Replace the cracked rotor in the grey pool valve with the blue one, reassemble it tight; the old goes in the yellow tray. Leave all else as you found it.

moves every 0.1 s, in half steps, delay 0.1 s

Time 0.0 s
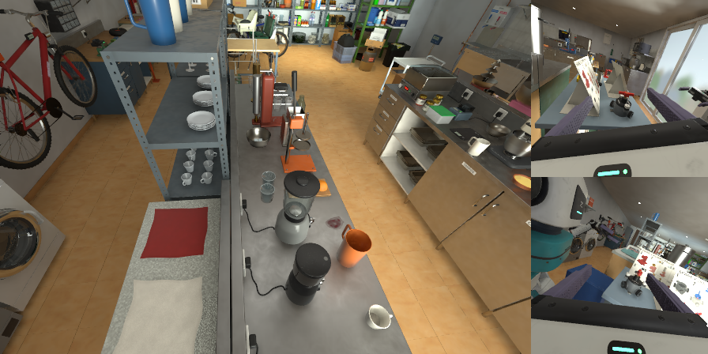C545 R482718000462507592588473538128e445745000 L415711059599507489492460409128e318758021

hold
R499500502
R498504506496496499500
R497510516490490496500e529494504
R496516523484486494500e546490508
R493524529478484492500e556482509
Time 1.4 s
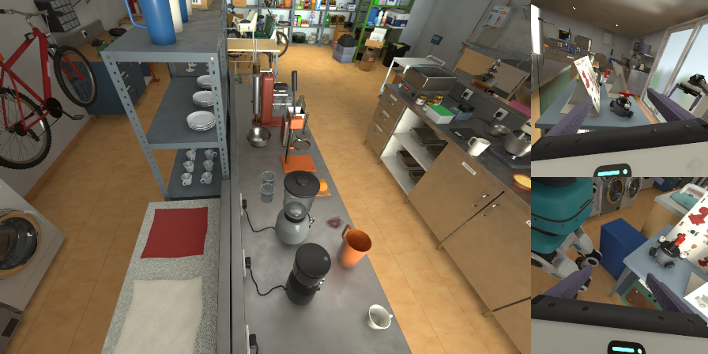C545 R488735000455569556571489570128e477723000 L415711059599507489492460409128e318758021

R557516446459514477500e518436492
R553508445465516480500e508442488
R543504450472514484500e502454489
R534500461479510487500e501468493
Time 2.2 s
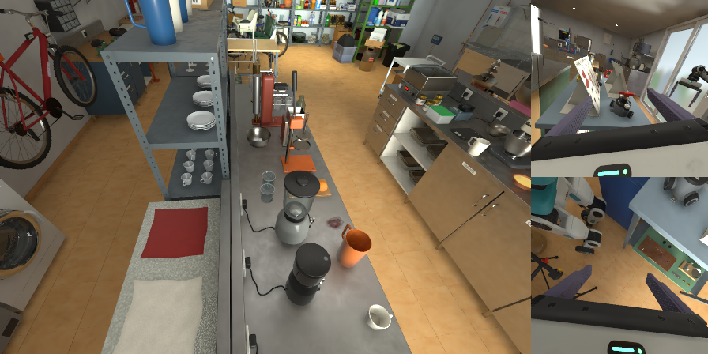C545 R505739000481595524580500561128e482703000 L415711059599507489492460409128e318758021

hold
hold
L503500500
L508500499498502499500
L514498499496504499500e516506509
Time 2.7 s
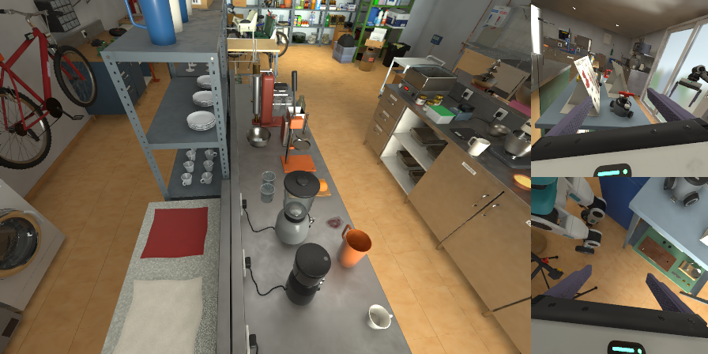C545 R505739000481595525579500561128e482704000 L415711059599507489492460409128e318758021

L521498500494504498500e525508514
L530496499493506496500e528510516
R500500500500502500500 L535496496490508496500e535510520
L542494494489508498500e543508524
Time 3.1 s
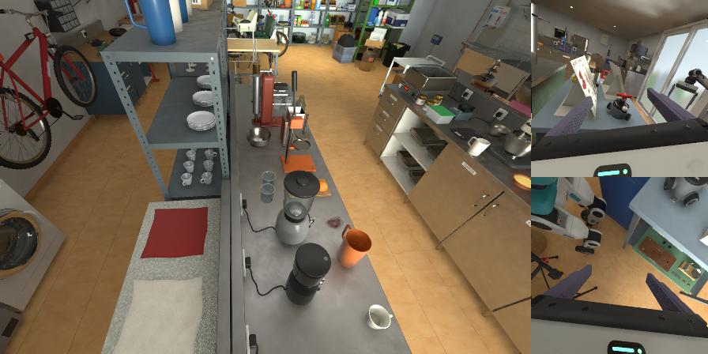C545 R505739000481595525579500561128e482704000 L420711058599504485488456411128e323760024

L549492492489510498500e549506529
L559490487490514499500e555504532
L565488483490514499500e562502535
L572486475490516502500e566498537
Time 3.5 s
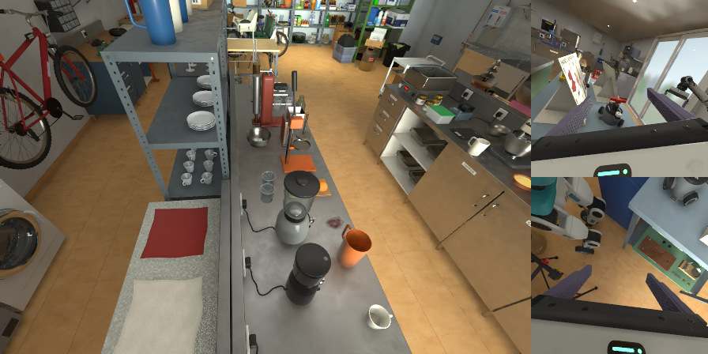C545 R505739000481595525580500560128e482703000 L432709056597501476480449417128e334761030

L576484468492518503500e571492540
L580482463495518506500e574486540
L583482456496518510500e575478542
L584480449498518511500e577470543
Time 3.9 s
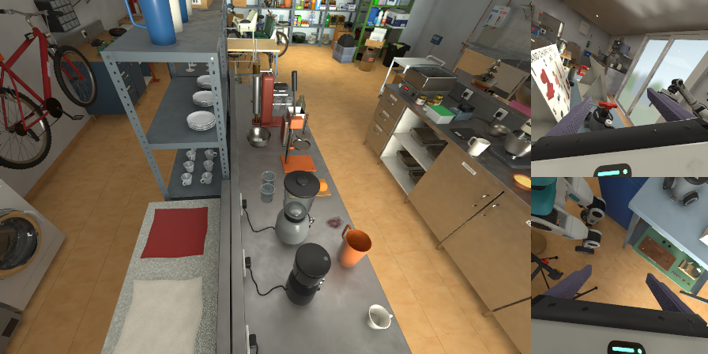C545 R505739000482595525580500560128e482704000 L449705050593502462470443424128e350759039

L584482443502518513500e578464541
L582484439507516517500
L579488436511514518500
L574492437514512520500
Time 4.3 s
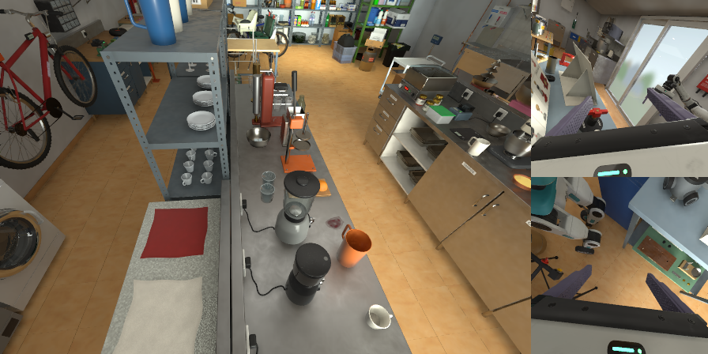C545 R505739000482595525580500560128e482703000 L468701037586512450466440427128e368751049

L570494441517508520500e568434535
L564500447520504520500e560428534
L559504456524500521500e559424527
L554508465525498520500e551422523
